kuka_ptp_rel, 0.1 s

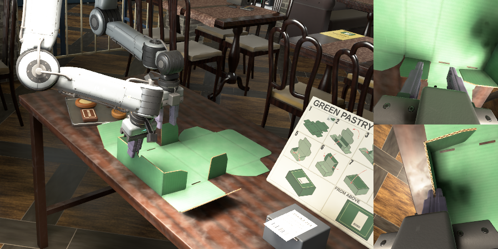R joints -9 19 -22 94 -77 -61 -35, 217 -137 852, -18 19 -97, 72 69 0, 3. L joints -7 6 -41 96 0 -87 -4, 293 20 890, 0 0 -100, -72 -69 0, 48. Torso joints 644. Base. Camera 441 -1364 1545, -5 90 -43, 99 10 9

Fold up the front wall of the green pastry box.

R: GRIP(3.8)
L: PTP_REL {A1 -1.11, A2 0.38, A3 2.34, A4 0.73, A5 -0.86, A6 0.29, A7 -1.47}
L: GRIP(79.9)
